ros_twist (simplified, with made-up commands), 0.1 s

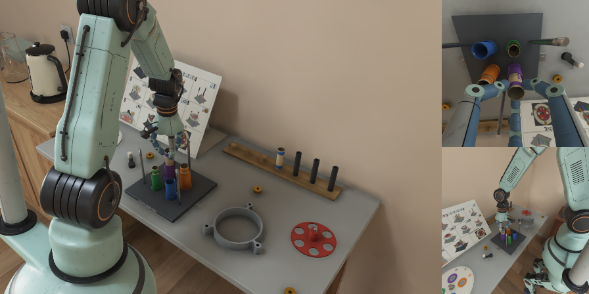R 360 147 117, 0 4 -100, 54 84 4, 23, tips 0 -19 146, 18 10 146, -16 10 146. Base. Camera -310 -558 847, 64 48 -59, 61 -79 1

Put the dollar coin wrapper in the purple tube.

twist: {linear: {x: 0.000, y: 0.000, z: -0.072}, angular: {x: 0.00, y: 0.00, z: 0.00}}
gripper: {position: 0.009}
thumb: {thumb_x: 0.000, thumb_y: 0.000, thumb_z: 0.000}
index: {index_x: 0.000, index_y: 0.000, index_z: 0.000}
middle: {middle_x: 0.000, middle_y: 0.000, middle_z: 0.000}
cmd_vel: {linear: {x: 0.000, y: 0.000}, angular: {z: 0.00}}
